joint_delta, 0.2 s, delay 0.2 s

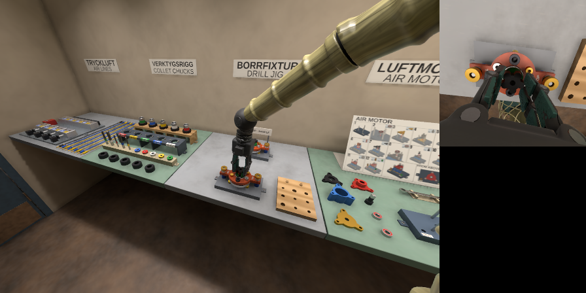R joints 149 14 23 112 -31 -48 69, 672 -123 103, -1 1 -100, -54 -84 0, 39. Torso joints 503. Base. Head -2 31. Camera 140 -4 535, 86 -4 -51, -4 -100 0

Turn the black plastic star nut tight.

R538387408500680545867495 T501 E501500
